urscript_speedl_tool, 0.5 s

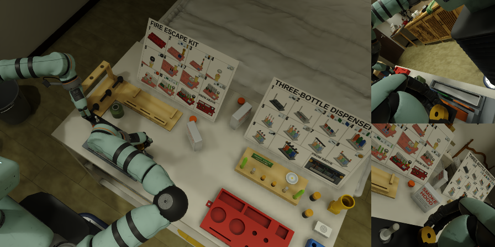R -161 1007 422, 0 100 0, 92 0 39, 19, tips 12 23 104, 20 55 105, 5 55 105. L -377 1007 559, 0 100 0, -54 0 84, 18, tips 13 -22 105, 20 -52 105, 5 -54 106. Base. Camera 1192, 0 89 45, 100 0 0

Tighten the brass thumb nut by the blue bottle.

speedl(in_tool([0.001, 0.000, 0.000, 0.01, 0.01, -0.14]), a=5) # right
rq_move(178) # right
set_thumb([-0.009, -0.034, 0.007]) # right
set_index([0.003, 0.019, 0.003]) # right
set_middle([0.001, 0.018, 0.004]) # right
speedl(in_tool([-0.002, 0.001, 0.000, 0.00, 0.00, -0.15]), a=5) # left
rq_move(181) # left
set_thumb([0.007, 0.023, 0.005]) # left
set_index([0.002, -0.014, 0.002]) # left
set_middle([0.000, -0.020, 0.005]) # left
set_base([0.000, 0.000, 0.000])
